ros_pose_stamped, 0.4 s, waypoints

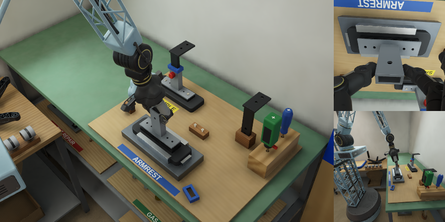R 625 -17 1007, 22 4 -98, -15 99 1, 39, tips 0 -33 175, 30 97 176, 0 30 178, -30 97 176. Camera 186 -782 1872, 38 61 -70, 81 -58 -6
pose: {position: {x: 0.6247, y: -0.0167, z: 1.0067}, orientation: {x: -0.074, y: 0.991, z: 0.011, w: 0.111}}
gripper: {position: 0.0393}
thumb: {thumb_x: 0.0000, thumb_y: -0.0325, thumb_z: 0.1754}
index: {index_x: 0.0303, index_y: 0.0972, index_z: 0.1757}
middle: {middle_x: 0.0000, middle_y: 0.0300, middle_z: 0.1777}
ring: {ring_x: -0.0303, ring_y: 0.0973, ring_z: 0.1757}

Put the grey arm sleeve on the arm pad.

pose: {position: {x: 0.6255, y: -0.0174, z: 0.9961}, orientation: {x: -0.074, y: 0.991, z: 0.011, w: 0.111}}
gripper: {position: 0.0243}
thumb: {thumb_x: 0.0000, thumb_y: -0.0090, thumb_z: 0.1677}
index: {index_x: 0.0303, index_y: 0.0969, index_z: 0.1759}
middle: {middle_x: 0.0000, middle_y: -0.0067, middle_z: 0.1628}
ring: {ring_x: -0.0303, ring_y: 0.0969, ring_z: 0.1759}
